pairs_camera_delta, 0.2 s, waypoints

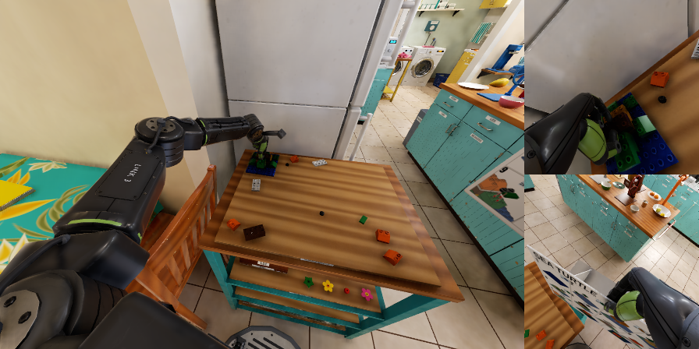R 641 -35 145, -35 53 77, 93 12 34, 0, tips 14 39 125, 18 53 126, 4 53 126, -12 50 121, -27 51 109. L 5 -86 797, 1 74 67, -23 66 -72, 8, tips 17 -30 107, 18 -62 108, 6 -44 68, -10 -42 60, -21 -40 54. Base. Head 24 41. Camera 1360, 0 -75 -66

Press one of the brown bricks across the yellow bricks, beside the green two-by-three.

R: position x=+0 y=-1 z=+0 grip=+1 thumb thumb_x=+3 thumb_y=+19 thumb_z=-7 index index_x=+2 index_y=-15 index_z=-6 middle middle_x=+0 middle_y=-2 middle_z=-1 ring ring_x=+0 ring_y=-2 ring_z=-1 little little_x=+0 little_y=+0 little_z=+0 | L: position x=+0 y=+0 z=+0 rotation rx=+0.0 ry=+0.0 rz=+0.0 grip=-3 thumb thumb_x=+0 thumb_y=-2 thumb_z=-1 index index_x=+0 index_y=+2 index_z=+0 middle middle_x=+0 middle_y=+0 middle_z=+0 ring ring_x=+0 ring_y=+0 ring_z=+0 little little_x=+0 little_y=+0 little_z=+0 | base forward=+0 left=+0 turn_left=+0.0
